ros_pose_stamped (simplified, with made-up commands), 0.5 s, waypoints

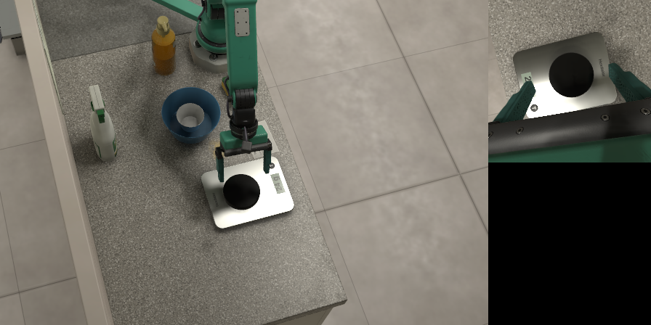R 376 271 120, 39 28 -87, 68 -73 7, 110. Camera 1159 532 1823, -42 -14 -89, -46 88 8
pose: {position: {x: 0.3764, y: 0.2708, z: 0.1198}, orientation: {x: -0.897, y: -0.364, z: -0.244, w: 0.059}}
gripper: {position: 0.1100}

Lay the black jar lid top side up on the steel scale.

pose: {position: {x: 0.3739, y: 0.2689, z: 0.1324}, orientation: {x: -0.897, y: -0.364, z: -0.243, w: 0.059}}
